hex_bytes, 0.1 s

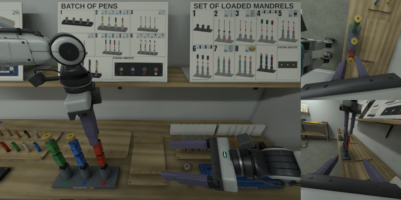R 60 366 259, -89 34 29, 31 0 95, 100. L -176 311 298, 0 100 0, -29 0 96, 34. Base. Head 4 31. Camera 1366, 0 52 86, 100 0 0

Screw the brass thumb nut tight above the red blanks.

80080080080080080038A800800800800800800E89800800800800800
